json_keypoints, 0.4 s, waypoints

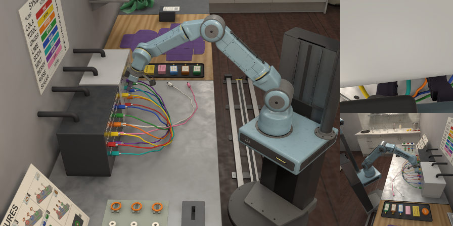R 461 -547 141, 29 -30 -91, -71 -71 0, 26. Base. Camera 1356 788 1128, -53 -62 -58, -74 67 -3
{"arm": {"points": [425.6, -510.6, 250.0, 477.3, -530.2, 141.0, 444.5, -562.8, 141.1]}, "base": [0.0, 0.0, 0.000]}

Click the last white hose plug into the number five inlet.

{"arm": {"points": [403.8, -487.2, 281.1, 456.3, -507.4, 172.1, 418.7, -541.8, 172.2]}, "base": [-0.1, -0.1, 0.000]}
